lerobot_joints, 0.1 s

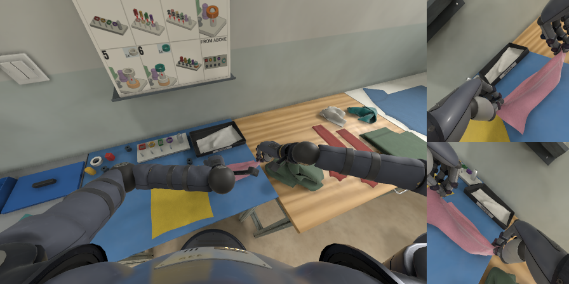R joints 68 68 -98 123 38 -40 48, 455 -210 108, 3 4 -100, 87 49 5, 0, tips 11 44 123, 22 51 126, 4 57 124, -12 48 122, -27 50 109. L joints 48 13 -85 119 11 -112 96, 392 -21 108, 3 0 -100, -99 -16 -3, 0, tips 16 -53 119, 23 -56 125, 4 -54 123, -12 -52 122, -28 -54 109. Torso joints 756. Base. Head 0 52. Camera 125 0 660, 62 0 -79, 0 -100 0
{"right_j1.pos": 68.3, "right_j2.pos": 68.0, "right_j3.pos": -97.6, "right_j4.pos": 123.3, "right_j5.pos": 38.0, "right_j6.pos": -39.6, "right_j7.pos": 47.7, "right_grip.pos": 0, "right_thumb_x.pos": 11.4, "right_thumb_y.pos": 43.8, "right_thumb_z.pos": 123.2, "right_index_x.pos": 22.0, "right_index_y.pos": 51.4, "right_index_z.pos": 126.0, "right_middle_x.pos": 3.7, "right_middle_y.pos": 56.9, "right_middle_z.pos": 124.2, "right_ring_x.pos": -12.5, "right_ring_y.pos": 48.2, "right_ring_z.pos": 121.9, "right_little_x.pos": -27.5, "right_little_y.pos": 49.6, "right_little_z.pos": 109.4, "left_j1.pos": 47.9, "left_j2.pos": 13.1, "left_j3.pos": -85.3, "left_j4.pos": 118.8, "left_j5.pos": 10.6, "left_j6.pos": -111.6, "left_j7.pos": 95.7, "left_grip.pos": 0, "left_thumb_x.pos": 15.6, "left_thumb_y.pos": -53.2, "left_thumb_z.pos": 118.6, "left_index_x.pos": 23.0, "left_index_y.pos": -56.2, "left_index_z.pos": 125.1, "left_middle_x.pos": 4.2, "left_middle_y.pos": -54.3, "left_middle_z.pos": 123.1, "left_ring_x.pos": -12.2, "left_ring_y.pos": -52.0, "left_ring_z.pos": 121.6, "left_little_x.pos": -27.6, "left_little_y.pos": -54.0, "left_little_z.pos": 109.4, "t1.pos": 755.7, "forward.pos": 0.0, "left.pos": 0.0, "turn_left.pos": 0.0, "pan.pos": 0.0, "tilt.pos": 52.0}

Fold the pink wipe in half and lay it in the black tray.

{"right_j1.pos": 70.0, "right_j2.pos": 68.1, "right_j3.pos": -97.0, "right_j4.pos": 123.9, "right_j5.pos": 40.7, "right_j6.pos": -40.6, "right_j7.pos": 46.4, "right_grip.pos": 0, "right_thumb_x.pos": 19.1, "right_thumb_y.pos": 72.3, "right_thumb_z.pos": 109.1, "right_index_x.pos": 18.7, "right_index_y.pos": 30.5, "right_index_z.pos": 116.4, "right_middle_x.pos": 4.1, "right_middle_y.pos": 51.8, "right_middle_z.pos": 121.9, "right_ring_x.pos": -12.5, "right_ring_y.pos": 48.9, "right_ring_z.pos": 122.0, "right_little_x.pos": -27.4, "right_little_y.pos": 49.5, "right_little_z.pos": 109.4, "left_j1.pos": 48.9, "left_j2.pos": 12.7, "left_j3.pos": -84.3, "left_j4.pos": 119.6, "left_j5.pos": 11.3, "left_j6.pos": -113.3, "left_j7.pos": 94.8, "left_grip.pos": 0, "left_thumb_x.pos": 19.1, "left_thumb_y.pos": -67.9, "left_thumb_z.pos": 110.1, "left_index_x.pos": 20.2, "left_index_y.pos": -40.6, "left_index_z.pos": 118.3, "left_middle_x.pos": 4.7, "left_middle_y.pos": -50.9, "left_middle_z.pos": 121.3, "left_ring_x.pos": -12.3, "left_ring_y.pos": -52.0, "left_ring_z.pos": 121.6, "left_little_x.pos": -27.5, "left_little_y.pos": -54.0, "left_little_z.pos": 109.4, "t1.pos": 755.8, "forward.pos": 0.0, "left.pos": 0.0, "turn_left.pos": 0.0, "pan.pos": 0.0, "tilt.pos": 52.0}
